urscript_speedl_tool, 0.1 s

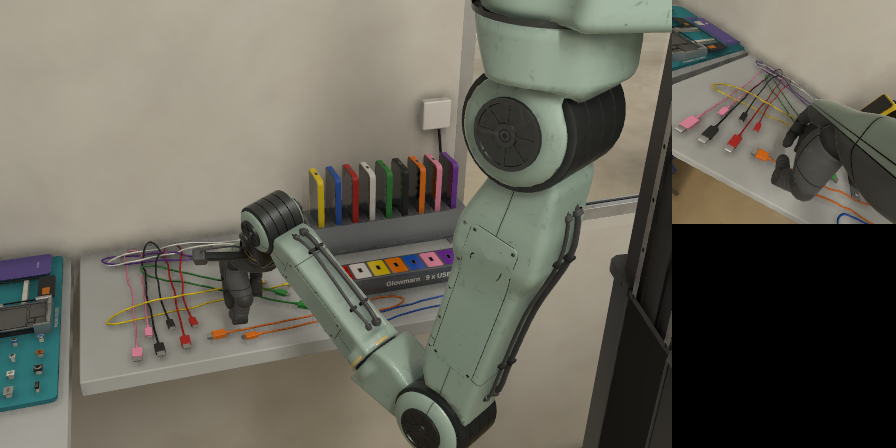R -173 726 1051, -12 99 -4, -29 0 96, 6, tips 22 39 129, 24 74 130, 8 52 89, -13 48 80. Camera 1612, 0 47 88, 100 1 0

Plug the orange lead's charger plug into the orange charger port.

speedl(in_tool([-0.001, -0.005, 0.080, 0.00, 0.00, 0.00]), a=5)
rq_move(242)
set_thumb([0.000, 0.000, 0.000])
set_index([0.000, 0.000, 0.000])
set_middle([0.000, 0.000, 0.000])
set_ring([0.000, 0.000, 0.000])
